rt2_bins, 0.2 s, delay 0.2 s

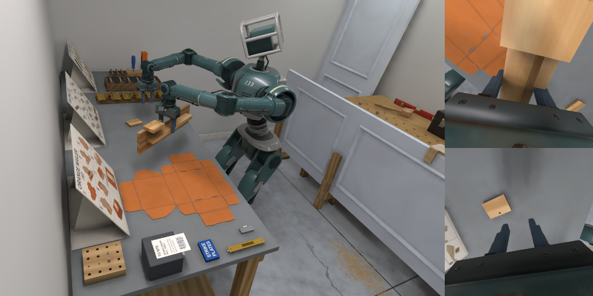R 470 -421 149, 0 -1 -100, -100 -8 0, 40. L 498 -27 180, 0 0 -100, 57 -82 0, 58. Base. Camera 992 1188 889, -49 -71 -52, -86 49 14

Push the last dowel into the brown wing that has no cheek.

0 128 128 128 128 128 128 162 128 128 128 128 128 128 214 128 129 129
